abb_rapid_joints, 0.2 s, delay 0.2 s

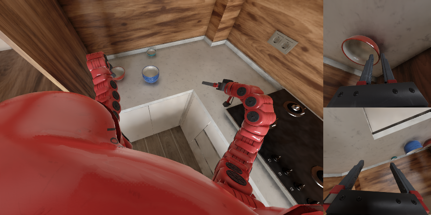R joints -1 13 14 26 64 -31 4, 700 -37 161, 54 60 -59, -48 80 36, 80. L joints 74 19 -22 14 -25 -31 32, 565 654 67, 29 32 -90, -95 23 -23, 21. Torso joints 732. Camera 146 30 683, 46 22 -86, 42 -91 0
T_ROB_R: MoveAbsJ [-1.5,12.9,13.9,25.7,63.7,-30.8,3.9], vmax, fine, tool0;
T_ROB_R: g_MoveTo 80.0;
T_ROB_L: MoveAbsJ [74.0,19.3,-21.9,14.0,-24.7,-31.2,31.5], vmax, fine, tool0;
T_ROB_L: g_MoveTo 21.0;
Set_torso [732.3];

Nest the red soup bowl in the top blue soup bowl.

T_ROB_L: MoveAbsJ [72.9,19.5,-21.2,13.3,-24.9,-30.4,34.6], vmax, fine, tool0;
T_ROB_L: g_MoveTo 20.2;
